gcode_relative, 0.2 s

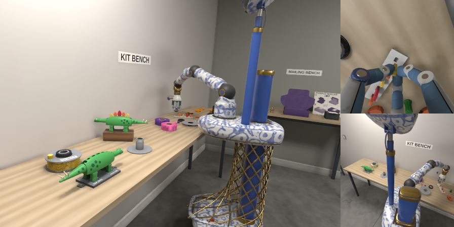R 474 -453 65, 0 0 -100, 20 -98 0, 0, tips 0 -13 145, 5 3 146, -5 3 146. Base. Camera 136 1471 434, 20 -96 -20, -98 -21 6

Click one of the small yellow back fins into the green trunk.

G91 G1 X-0.5 Y24.7 Z30.4 A-0.1 B-0.1 C1.8 S43.5
